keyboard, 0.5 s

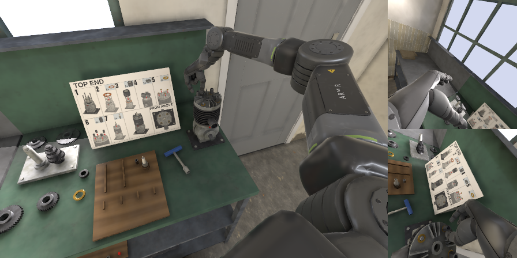R 9 421 635, 11 99 -6, -89 13 44, 12, tips 12 27 125, 15 64 126, 6 43 74, -10 41 66, -22 40 59. L -453 40 -34, 7 44 90, 100 3 -9, 96, tips 15 12 123, 21 -106 124, 4 -106 125, -13 -107 122, -28 -104 102. Base. Head -34 45. Camera 1472, 0 71 70, 100 0 0

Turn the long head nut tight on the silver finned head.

R> d29 r7 w3 x4 thumb 0 1 1 L> s4 B 0 0 0.2
